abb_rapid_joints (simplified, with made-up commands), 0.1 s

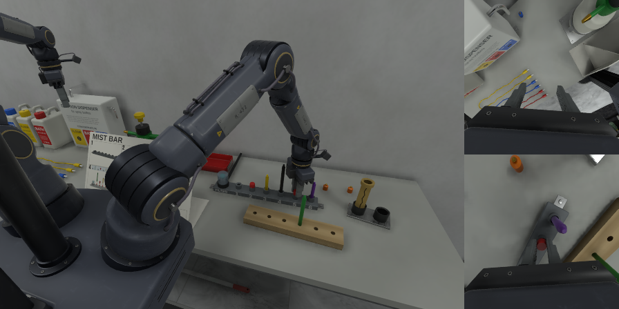R joints 20 54 -21 79 0 39 27, 484 -460 51, 1 0 -100, -85 -52 0, 20. L joints 21 17 -2 82 -18 74 -59, 437 444 337, 0 -1 -100, -64 -77 1, 63. Torso joints 569. Base. Camera -203 -443 613, 81 27 -52, 30 -95 -3
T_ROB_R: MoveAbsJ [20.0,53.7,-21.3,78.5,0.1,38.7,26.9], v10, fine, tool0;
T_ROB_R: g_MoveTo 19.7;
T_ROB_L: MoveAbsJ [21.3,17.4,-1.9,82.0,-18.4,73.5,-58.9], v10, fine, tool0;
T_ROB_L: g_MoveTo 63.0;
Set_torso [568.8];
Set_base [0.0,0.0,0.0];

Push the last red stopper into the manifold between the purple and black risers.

T_ROB_R: MoveAbsJ [20.5,55.4,-21.1,78.1,0.3,37.5,27.0], v80, fine, tool0;
T_ROB_R: g_MoveTo 0.6;
T_ROB_L: MoveAbsJ [21.1,17.6,-1.8,81.6,-18.4,73.9,-58.7], v30, fine, tool0;
Set_torso [567.2];
Set_base [-0.1,-0.1,0.0];
